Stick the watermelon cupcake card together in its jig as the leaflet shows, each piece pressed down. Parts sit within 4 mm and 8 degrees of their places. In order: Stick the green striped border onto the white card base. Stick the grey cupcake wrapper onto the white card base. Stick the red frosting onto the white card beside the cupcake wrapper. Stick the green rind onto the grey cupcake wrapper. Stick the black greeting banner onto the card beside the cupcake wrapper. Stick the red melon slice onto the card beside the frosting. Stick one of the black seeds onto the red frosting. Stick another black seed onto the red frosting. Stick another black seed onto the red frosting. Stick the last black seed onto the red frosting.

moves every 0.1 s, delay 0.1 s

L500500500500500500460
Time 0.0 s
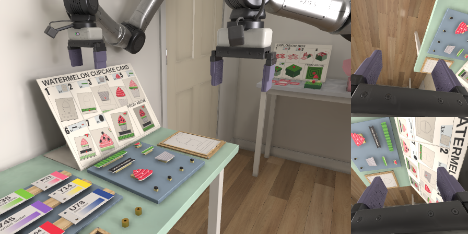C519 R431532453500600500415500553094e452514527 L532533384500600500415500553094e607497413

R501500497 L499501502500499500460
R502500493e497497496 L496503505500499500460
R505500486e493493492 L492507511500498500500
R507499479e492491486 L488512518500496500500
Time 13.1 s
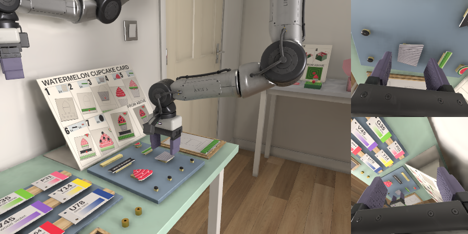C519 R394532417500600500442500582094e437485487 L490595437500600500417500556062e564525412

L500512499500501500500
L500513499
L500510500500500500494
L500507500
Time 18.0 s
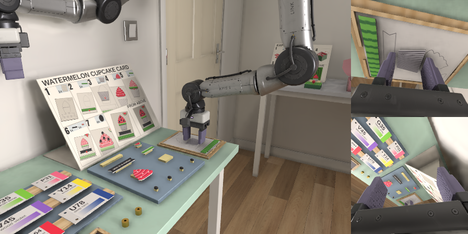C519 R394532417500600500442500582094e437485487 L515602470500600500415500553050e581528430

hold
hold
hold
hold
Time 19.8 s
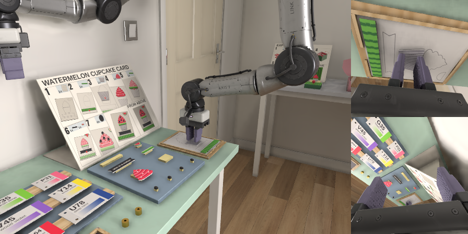C519 R395532417500600500442500582094e437485487 L514600469500600500418500557020e579528428

L471485457500533500540
L466489450500538500540e465486450
L464492447500540500536e462482450
L462494445500540500500
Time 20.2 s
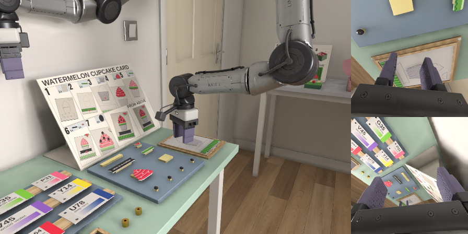C519 R394532417500600500442500582094e437485487 L503593453500600500453500588049e569524410

L462496446500541499500
L463499446500541499500
L464501448500540500500
L469503455500534500500
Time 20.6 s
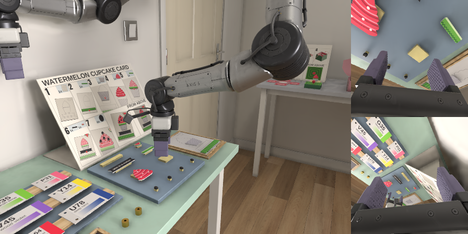C519 R394532417500600500442500582094e437485487 L486592429500600500512500599076e553515393

L475504464500527500500
L485506478500519500500
L492507488500511500500
L497505496500505500500
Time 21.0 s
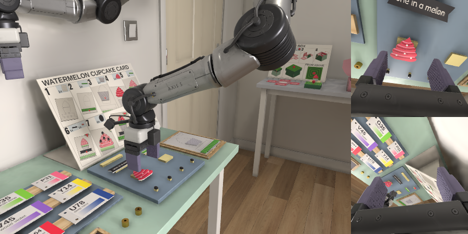C519 R394532417500600500442500582094e437485487 L476594413500600500552500586076e543509387

hold
hold
hold
L500500500
hold
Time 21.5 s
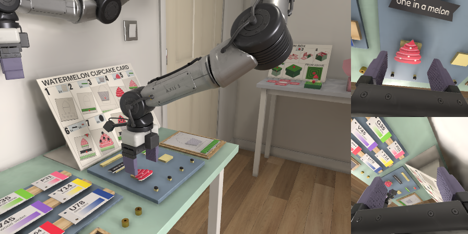C519 R394532417500600500442500582094e437485487 L475595412500600500556500583076e542508388

hold
L500506500
L500512499500501500500
L500514500
L500511500500500500494
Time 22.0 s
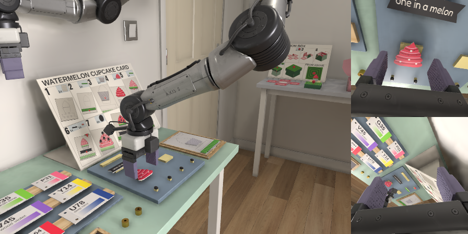C519 R394532417500600500442500582094e437485487 L475598411501600500556500583076e541509389

L500507500
L500504500500500500460
L499501500500500501460
L499500500500500501460
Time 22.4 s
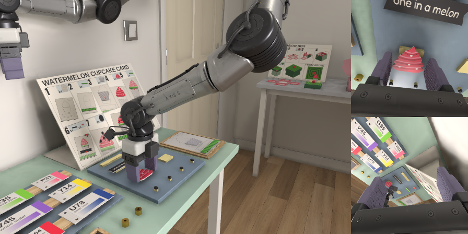C519 R394532417500600500442500582094e437485487 L475601411500600500556500583058e540510391

L500500500500500500490
L500500500500500500490
L500500500500500500490
hold
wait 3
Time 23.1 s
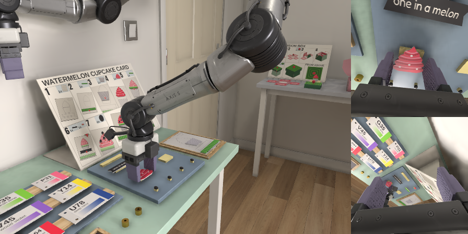C519 R394532417500600500442500582094e437485487 L475601411500600500556500583056e540510391

L501494502
L503489507e503496493
L508486517
L514486529500499500500
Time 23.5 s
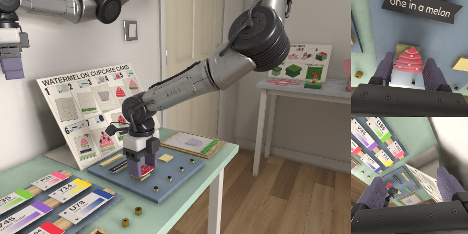C519 R394532417500600500442500582094e437485487 L476598413500600500556500583056e541510389

L521489542
L525492551
L526495556500499499500
L526498556
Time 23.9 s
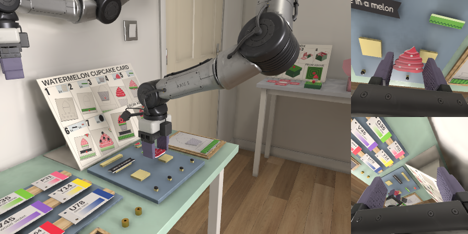C519 R394532417500600500442500582094e437485487 L485593433500600500555500583056e546512391

L526500555500499500500
L527502555e507514524
L527505555501499500500
L525507553
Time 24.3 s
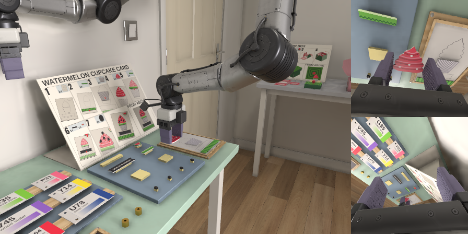C519 R394532417500600500442500582094e437485487 L496593457500600500554500584056e550519401

L522509545500499500500
L517510535500499500500
L510510521
L505508511
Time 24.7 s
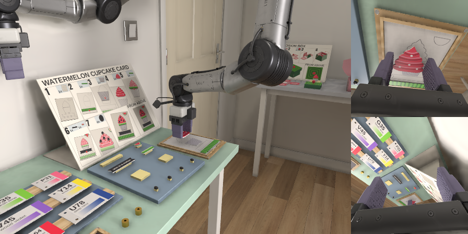C519 R395532417500600500442500582094e437485487 L505597475500600500553500585056e553525413

L502505504
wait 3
L500500500
hold
hold
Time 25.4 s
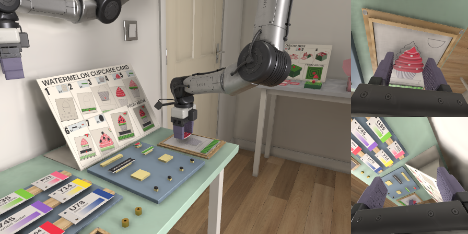C519 R394532417500600500442500582094e437485487 L505599476500600500553500585056e553526416

L500506500
L500511500
L500511500
L500508499500500500510
